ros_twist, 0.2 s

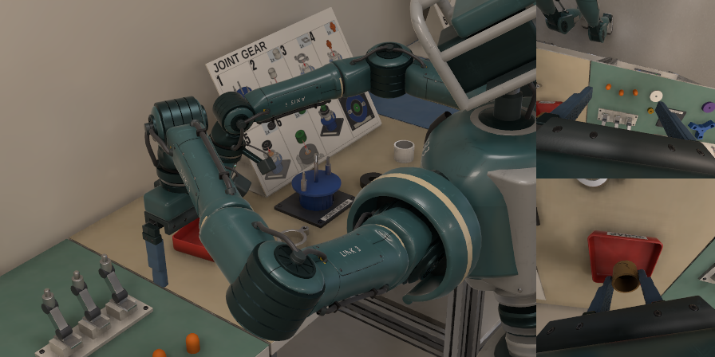R 563 85 76, 22 13 -97, -52 85 0, 43. L 291 395 252, 0 0 -100, 0 100 0, 110. Base. Camera -476 1090 964, 58 -65 -50, -76 -65 -4

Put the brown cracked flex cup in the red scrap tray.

right_twist: {linear: {x: 0.000, y: 0.001, z: -0.061}, angular: {x: 0.00, y: 0.00, z: 0.00}}
right_gripper: {position: 0.033}
left_twist: {linear: {x: 0.000, y: 0.000, z: 0.000}, angular: {x: 0.00, y: 0.00, z: 0.00}}
left_gripper: {position: 0.110}
cmd_vel: {linear: {x: 0.000, y: 0.000}, angular: {z: 0.00}}
